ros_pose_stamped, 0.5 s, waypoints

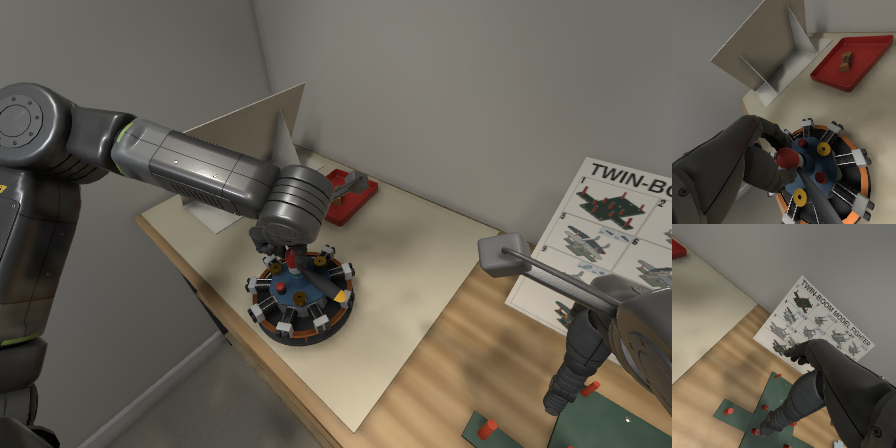R 528 -233 1073, 0 0 -100, 100 0 0, 96, tips 15 -12 123, 21 106 124, 4 106 125, -13 107 122, -28 104 102. L 477 161 988, 0 0 -100, -21 -98 0, 26, tips 14 -26 125, 24 -67 126, 7 -68 126, -10 -40 66, -21 -39 59. Base. Camera 282 -162 1398, 51 53 -68, 67 -74 -8
right_pose: {position: {x: 0.5276, y: -0.2326, z: 1.0733}, orientation: {x: -0.707, y: -0.707, z: 0.000, w: 0.001}}
right_gripper: {position: 0.0960}
right_thumb: {thumb_x: 0.0149, thumb_y: -0.0120, thumb_z: 0.1231}
right_index: {index_x: 0.0211, index_y: 0.1056, index_z: 0.1242}
right_middle: {middle_x: 0.0039, middle_y: 0.1063, middle_z: 0.1253}
right_ring: {ring_x: -0.0125, ring_y: 0.1067, ring_z: 0.1216}
right_little: {little_x: -0.0281, little_y: 0.1044, little_z: 0.1022}
left_pose: {position: {x: 0.4774, y: 0.1605, z: 0.9880}, orientation: {x: -0.994, y: 0.106, z: -0.002, w: 0.001}}
left_gripper: {position: 0.0260}
left_thumb: {thumb_x: 0.0144, thumb_y: -0.0265, thumb_z: 0.1248}
left_index: {index_x: 0.0242, index_y: -0.0673, index_z: 0.1255}
left_middle: {middle_x: 0.0067, middle_y: -0.0677, middle_z: 0.1259}
left_ring: {ring_x: -0.0096, ring_y: -0.0403, ring_z: 0.0660}
left_little: {little_x: -0.0211, little_y: -0.0390, little_z: 0.0593}
base: {forward: 0.0000, left: 0.0000, turn_left: 0.000}

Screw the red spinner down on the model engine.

right_pose: {position: {x: 0.5275, y: -0.2316, z: 1.0737}, orientation: {x: -0.707, y: -0.707, z: 0.000, w: 0.001}}
left_pose: {position: {x: 0.4778, y: 0.1612, z: 0.9873}, orientation: {x: -0.842, y: 0.539, z: 0.000, w: 0.001}}
left_gripper: {position: 0.0096}
left_thumb: {thumb_x: 0.0156, thumb_y: -0.0367, thumb_z: 0.1217}
left_index: {index_x: 0.0232, index_y: -0.0637, index_z: 0.1247}
left_middle: {middle_x: 0.0057, middle_y: -0.0598, middle_z: 0.1236}
left_ring: {ring_x: -0.0096, ring_y: -0.0403, ring_z: 0.0622}
left_little: {little_x: -0.0201, little_y: -0.0390, little_z: 0.0559}
